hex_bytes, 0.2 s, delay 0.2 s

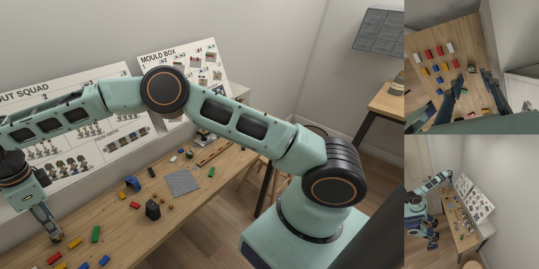R -404 553 321, 0 100 -1, -71 1 71, 50. Base. Camera 635, 1 61 79, 100 -1 0

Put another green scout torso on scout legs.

80F7FE8F07FF8007D2AC6800800800
